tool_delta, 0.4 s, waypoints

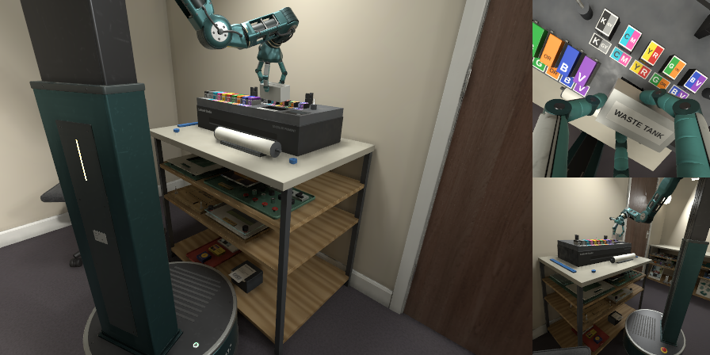R 13 91 1176, -1 98 20, 73 15 -67, 55, tips 0 -31 151, 33 19 152, -33 19 152. Base. Camera 1107, 1 38 92, 100 -2 0

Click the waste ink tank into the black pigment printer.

R499510527500496502485t500510497i468494488m532490487 B500500500
